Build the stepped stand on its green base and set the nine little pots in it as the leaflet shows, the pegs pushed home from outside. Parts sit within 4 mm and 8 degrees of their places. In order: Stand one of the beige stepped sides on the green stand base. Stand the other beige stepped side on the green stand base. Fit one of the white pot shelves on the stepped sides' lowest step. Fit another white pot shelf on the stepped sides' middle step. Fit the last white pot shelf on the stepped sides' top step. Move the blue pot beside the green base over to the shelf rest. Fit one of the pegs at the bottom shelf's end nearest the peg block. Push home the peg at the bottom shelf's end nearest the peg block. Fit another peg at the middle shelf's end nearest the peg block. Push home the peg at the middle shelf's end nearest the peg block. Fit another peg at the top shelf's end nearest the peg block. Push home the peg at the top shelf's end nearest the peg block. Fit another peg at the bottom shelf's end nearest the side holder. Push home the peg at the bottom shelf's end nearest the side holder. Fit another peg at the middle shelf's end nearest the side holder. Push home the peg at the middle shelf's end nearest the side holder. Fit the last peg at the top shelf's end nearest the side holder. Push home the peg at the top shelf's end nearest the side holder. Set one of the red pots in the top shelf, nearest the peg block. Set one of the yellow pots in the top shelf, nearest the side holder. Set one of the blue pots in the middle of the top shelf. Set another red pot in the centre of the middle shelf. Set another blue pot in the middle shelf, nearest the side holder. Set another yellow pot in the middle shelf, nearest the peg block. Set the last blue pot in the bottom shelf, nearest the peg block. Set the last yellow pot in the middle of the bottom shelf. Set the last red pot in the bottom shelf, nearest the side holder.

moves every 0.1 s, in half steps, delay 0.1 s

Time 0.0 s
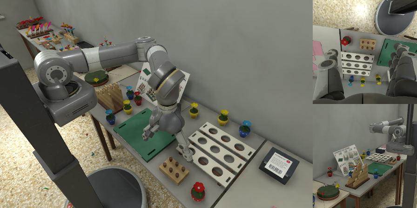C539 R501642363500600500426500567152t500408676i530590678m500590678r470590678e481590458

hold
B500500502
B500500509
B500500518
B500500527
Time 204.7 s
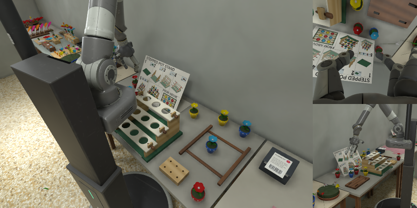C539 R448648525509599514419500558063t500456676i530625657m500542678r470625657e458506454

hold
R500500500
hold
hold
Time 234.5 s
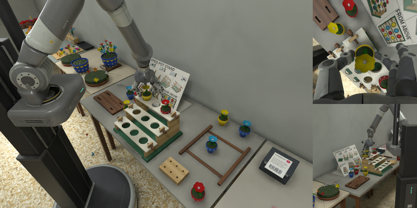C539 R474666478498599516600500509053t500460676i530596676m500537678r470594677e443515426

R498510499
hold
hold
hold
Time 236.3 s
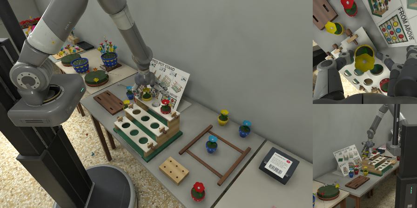C539 R474669478499599516600500509062t500456676i530620661m500542678r470621661e444516427

R500464500t500499500
R499448498
R499436498r500501499
R496440507498494501500
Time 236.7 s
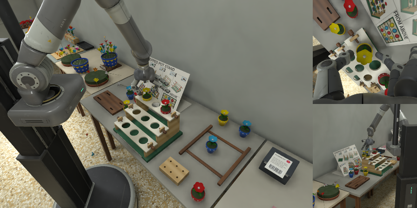C539 R474660478499599516600500509063t500456676i530624657m500542678r470624657e440512424

R489456520498484499500
R477484537496470495500
R467512553496456493500
R459532563496448493500
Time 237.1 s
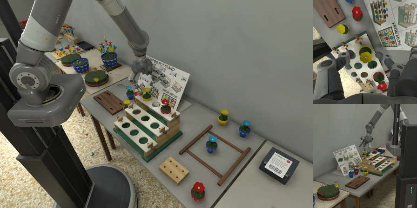C539 R471653484499599514597497526063t500456676i530624657m500542678r470624657e433507424

R458540566496446493500
R457540564496446493500
R457540564496448495500
R457540564496448495500
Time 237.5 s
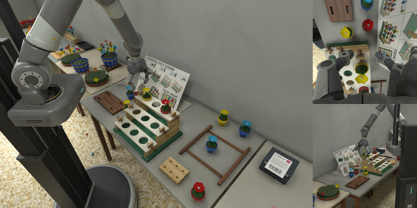C539 R461661498499599510577494563063t500456676i530624657m500542678r470624657e436513436

R458542566496446495500
R456542566496446495500
R457540564495446495500
R457540564495446495500e505546555
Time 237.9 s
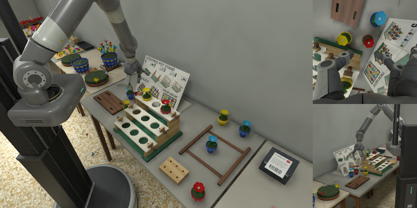C539 R452671513499600506545495589063t500456676i530624657m500542678r470624657e438522449

R458540566497448497500
R458540566497446497500
R459540563497446497500
R462536556498454499500
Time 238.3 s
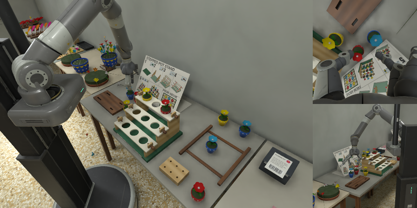C539 R443680527500600502503498600063t500456676i530624657m500542678r470624657e439533462

R471528543498464499500
R483516528498476501500
R493506510500490500500
hold
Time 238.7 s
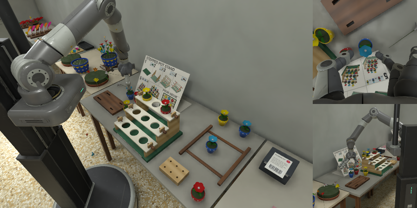C539 R437686536500600499479501598063t500456676i530624657m500542678r470624657e438542471

hold
hold
hold
R501522502t500497500m500503500
R503546503
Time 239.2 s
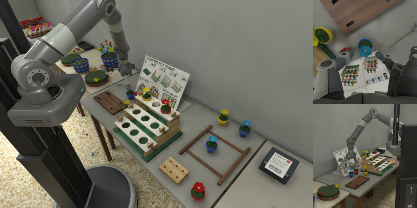C539 R437686536500600500479500598063t500456676i530624657m500542678r470624657e438542471

R502560501
R501562502
R498552499
R500538500
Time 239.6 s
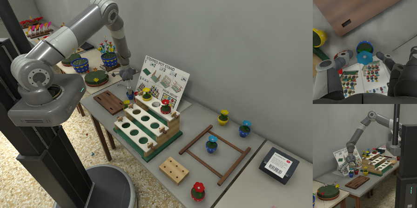C539 R437698536500600499479501598068t500453676i530624657m500544678r470625657e439551475

R500518500
R500504500
R500498500
hold
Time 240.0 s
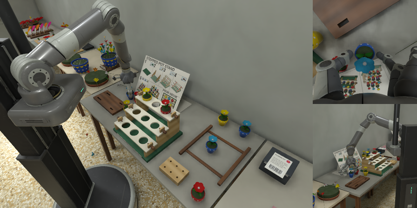C539 R437703536500600500480500598068t500453676i530624657m500544678r470625657e439555477

Rt500504500m500496500
Rt500511500m500489500
Rt500503500i500499501m500495500r500499501
Rt500502500i500501500r500501500
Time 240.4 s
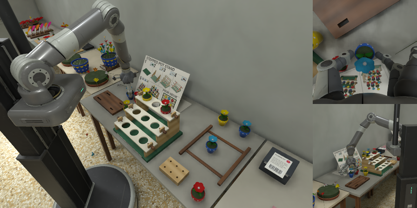C539 R437703536500600500479500598057t500458676i530624657m500539678r470625657e439555477

Rt500501500m500498500
Rt500505500i500497502m500493499r500497503
Rt500508499i500493506m500488498r500493506
Rt500508499i500491507m500488498r500490508
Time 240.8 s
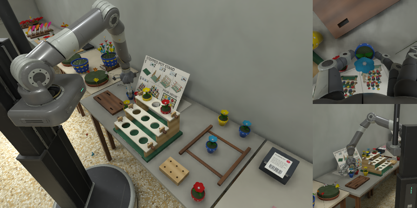C539 R437703536500600500479500598055t500459676i530621660m500537678r470623658e439555477

Rt500509498i500493505m500487497r500491507
R500496500i500495504r500492506
R500490500i500498501r500492505
R500472500t500508499r500492505
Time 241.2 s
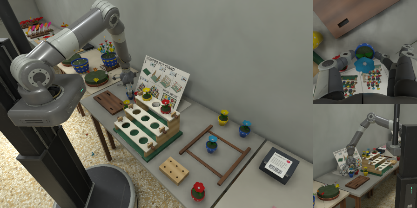C539 R437703536500600500480500598054t500460676i530608670m500537678r470613667e439555477

R499452498i500501499r500492505
R499428498i500503498r500492505
R500408500r500492504
R500400500
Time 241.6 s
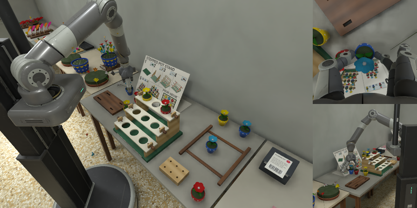C539 R437690536500600500479500598054t500460676i530604673m500537678r470603673e438547473

R498400499
R499400498i500503498r500495502
R500400500
R500400500
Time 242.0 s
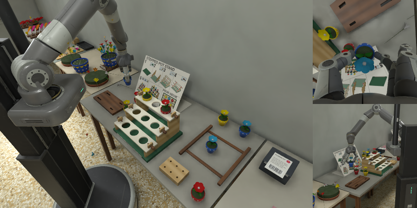C539 R437667536500600500479500598054t500460676i530605672m500537678r470597675e435532465

R500400500e487452460
R500402500
R502406499
R500422500
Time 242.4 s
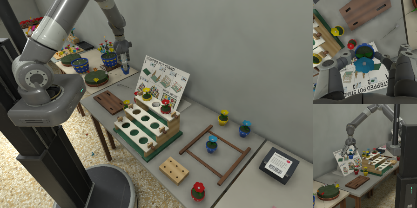C539 R437645536500600500479500598054t500460676i530605672m500537678r470595676e431520456

R500446500
R501472502
hold
hold
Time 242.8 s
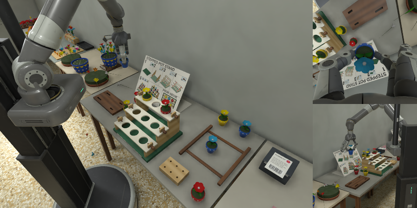C539 R437635536500600500479500598054t500460676i530605672m500537678r470595676e428515452

hold
hold
B500500494
B500500484
B500500472
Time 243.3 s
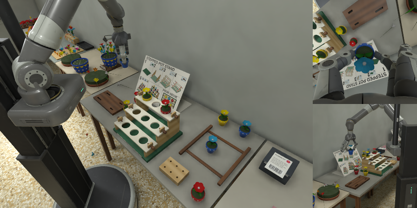C539 R438635536500600500480500598054t500460676i530605672m500537678r470595676e428515452

B500500461
R501498498 B500500451
R501500498 B500500443
R501500498 B500500436
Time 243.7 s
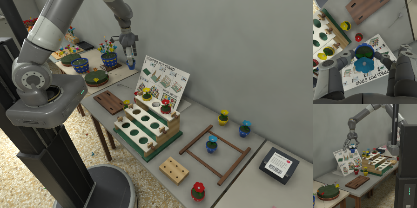C539 R452635526500600500491500600054t500460676i530605672m500537678r470595676e433515444

B500500430
R501498498 B500500426
B500500425
B500500425
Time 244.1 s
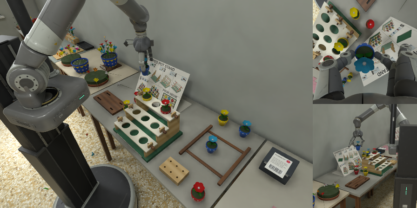C539 R476635505500600500513500599054t500460676i530605672m500537678r470595676e439515428

B500500426
B500500429
B500500434
B500500441
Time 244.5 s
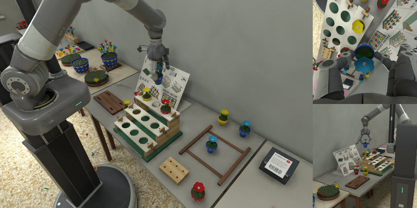C539 R495635476500600500535500594054t500460676i530605672m500537678r470595676e442515410

R498500501 B500500449
B500500458
R499498502 B500500468
R499498502 B500500479
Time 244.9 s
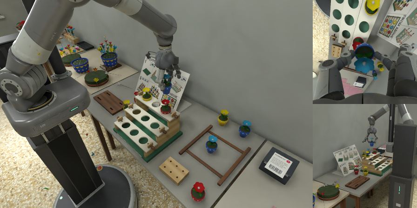C539 R504635454500600500550500587054t500460676i530605672m500537678r470595676e441515397

B500500491
R499500502 B504500498
B512500501
B522500501
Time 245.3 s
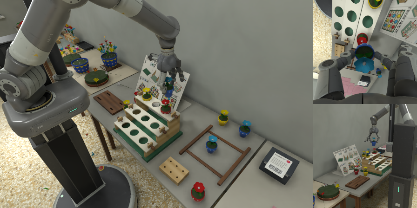C539 R506635449500600500553500585054t500460676i530605672m500537678r470595676e441515394

B531500500
B540500500
B547500500
B554500500
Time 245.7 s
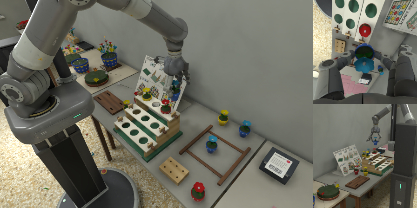C539 R515635439500600500553500585054t500460676i530605672m500537678r470595676e450515385

B559500500
B563500500
B566500500
B567500500
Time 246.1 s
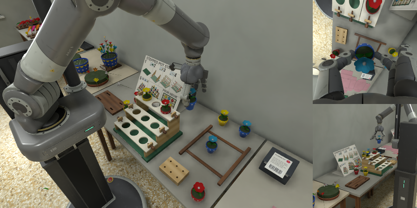C539 R532635420500600500553500585054t500460676i530605672m500537678r470595676e467515365

B566500500
B564500500
B561500500
B556500500
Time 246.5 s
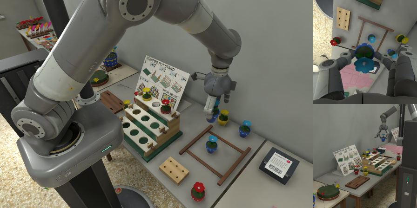C539 R552635398500600500553500585054t500460676i530605672m500537678r470595676e487515344

B550500500
B543500499
B535500499
B526500500
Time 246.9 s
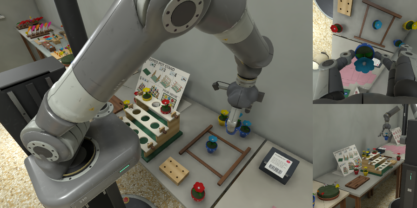C539 R568635381500600500553500585054t500460676i530605672m500537678r470595676e503515327

B517500500
hold
B501500504
B499500512
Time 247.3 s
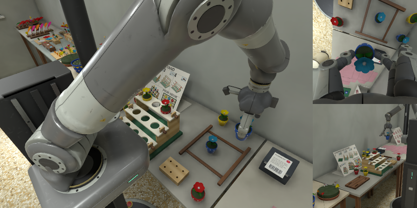C539 R573635374500600500553500585054t500460676i530605672m500537678r470595676e508515321

B500500522
R501500502 B500500530
B500500538
B500500546
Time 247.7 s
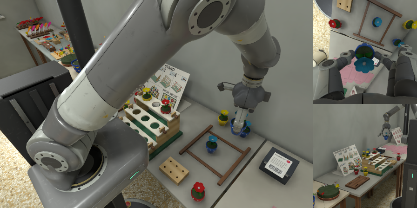C539 R570635383500600500548500588054t500460676i530605672m500537678r470595676e509515325

B500500554
R498500501 B500500560
B500500565
R498498501 B500500570
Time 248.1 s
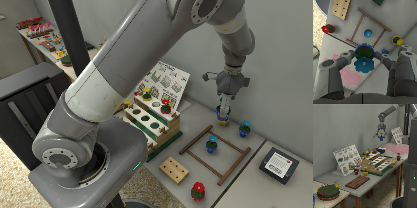C539 R560635406500600500533500594054t500460676i530605672m500537678r470595676e509515338

B500500574
B500500577
B500500578
R498500501 B500500579
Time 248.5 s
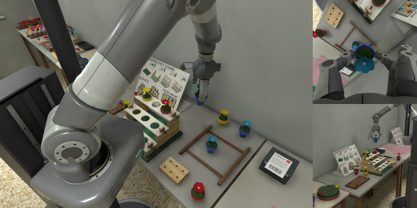C539 R540635433500600500511500599054t500460676i530605672m500537678r470595676e506515356

B500500579
B500500578
B500500576
B500500573
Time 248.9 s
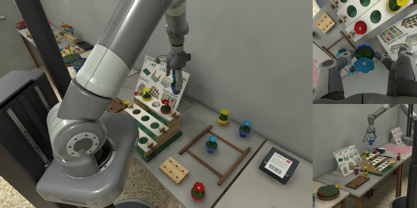C539 R513635457500600500486500599054t500460676i530605672m500537678r470595676e498515374

B500500568
B500500563
R501498498 B500500557
B500500550
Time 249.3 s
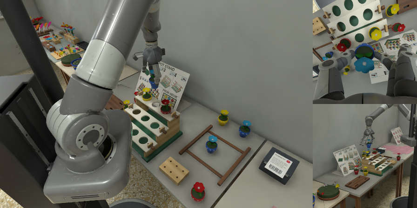C539 R485635472500600500466500594054t500460676i530605672m500537678r470595676e488515388

B500500543
R502500499 B500500535
B500500526
B500500518
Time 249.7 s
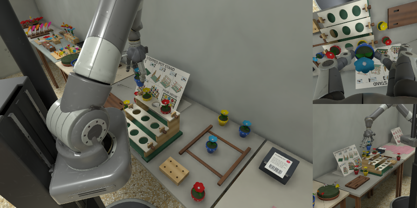C539 R465635478500600500453500588054t500460676i530605672m500537678r470595676e480515395

R504498499 B500500509
hold
hold
hold
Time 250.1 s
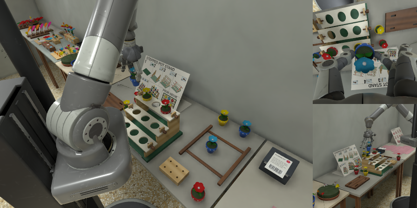C539 R461635479500600500450500587054t500460676i530605672m500537678r470595676e478515396

hold
R514500492500510500500
R528500482500520500500
R541500474500528500500
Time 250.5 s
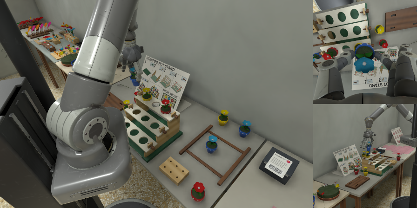C539 R462635479500600500453500588054t500460676i530605672m500537678r470595676e479515396

R546504473500534500500
R548512472500536500500
R548520472500538500500
R548532472500538500500
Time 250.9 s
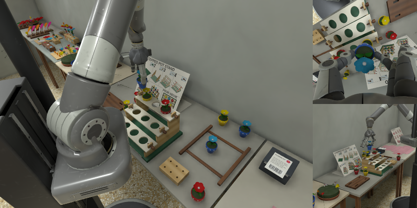C539 R472637473500600500476500597054t500460676i530605672m500537678r470595676e480512391

R548542472500536500500
R548558472500534500500
R544568473500532500500
R533566478500524500500
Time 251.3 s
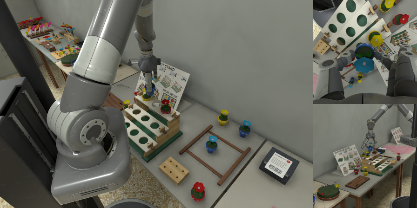C539 R483646467500600500504500600054t500460676i530605672m500537678r470595676e484514391

R521552486500514500500
R510526493500506500500
R501506498
R499498498501500498500
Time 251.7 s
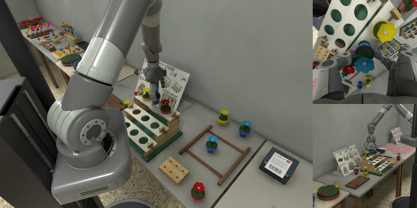C539 R488658463499600499517501599054t500460676i530605672m500537678r470595676e487518394

hold
hold
hold
R501510498
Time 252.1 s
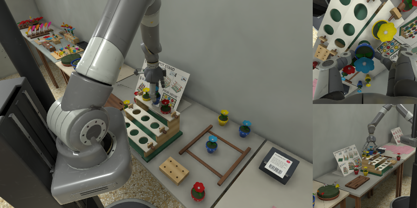C539 R488658463500600500517500599054t500460676i530605672m500537678r470595676e487518394

R501518496
R499522498
R500522500
R500528500
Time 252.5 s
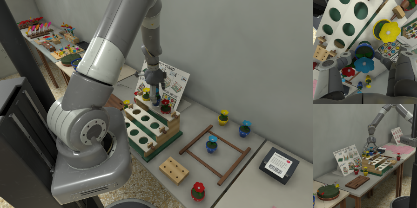C539 R488661463500600500517500598054t500460676i530605672m500537678r470595676e487519396

R499534498
R499530498
R500520500
R500508500
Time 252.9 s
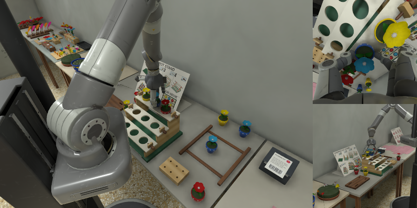C539 R488668463500600500517500599054t500460676i530605672m500537678r470595676e488523399

hold
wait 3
Rt500505499i500501499m500494499
Rt500501500i500501500m500499500
Rt500498500i500501500m500501500
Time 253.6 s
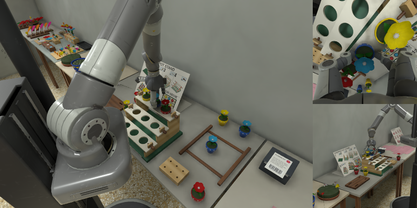C539 R488669463500600500517500599054t500460676i530604673m500537678r470595676e488524400

Rt500497500m500502500
Rt500496500m500503500
Ri500501499m500503500r500502499
Rt500498500i500505497r500507497
Ri500512492m500502500r500518490
